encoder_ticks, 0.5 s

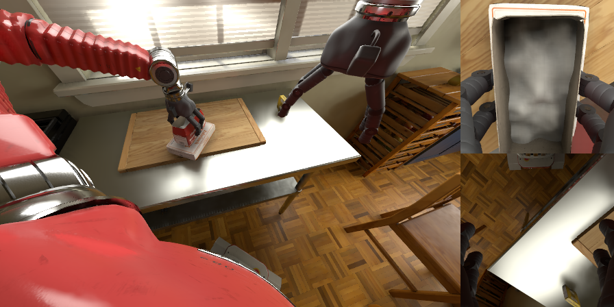R joints 118 17 -85 100 116 -97 -4, 399 6 1181, 0 0 -100, 0 100 0, 126, tips 18 -74 147, 18 74 147, -18 74 147, -18 -74 147. L joints -25 109 17 124 -91 65 -37, 416 408 972, 17 3 -99, 17 -98 0, 59, tips 18 39 146, 18 -37 146, -18 -37 146, -18 39 146. Torso joints 447. Camera 96 39 1366, 55 32 -77, 50 -86 0
3392,2237,1076,3183,3369,944,1999,126,18,-74,147,18,74,147,-18,74,147,-18,-74,147,1762,3289,2240,3454,1014,2782,1625,59,18,39,146,18,-37,146,-18,-37,146,-18,39,146,447

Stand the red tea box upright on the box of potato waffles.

3392,2236,1076,3182,3369,944,1999,126,18,-74,147,18,74,147,-18,74,147,-18,-74,147,1747,3292,2239,3454,1004,2769,1631,61,18,40,146,18,-37,147,-18,-37,147,-18,40,146,447
